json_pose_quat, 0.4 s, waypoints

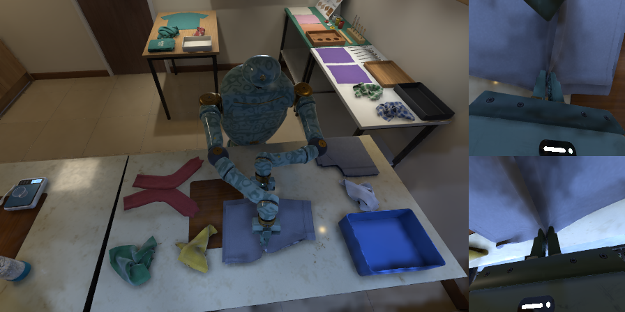R 766 -105 56, 42 -9 -91, 20 98 -1, 7. L 574 -68 56, 42 -8 -90, -21 -98 0, 7. Base. Camera 994 -267 981, -60 10 -79, 18 98 -1
{"right": {"position": [0.766, -0.105, 0.056], "rotation": [0.216, 0.095, 0.971, -0.024], "gripper": 0.007}, "left": {"position": [0.574, -0.068, 0.056], "rotation": [0.021, 0.970, -0.102, 0.220], "gripper": 0.007}, "base": [0.000, 0.000, 0.000]}

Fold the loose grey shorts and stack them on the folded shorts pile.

{"right": {"position": [0.762, -0.104, 0.094], "rotation": [0.216, 0.099, 0.971, -0.025], "gripper": 0.005}, "left": {"position": [0.569, -0.068, 0.095], "rotation": [0.022, 0.971, -0.102, 0.217], "gripper": 0.006}, "base": [-0.001, 0.000, 0.000]}
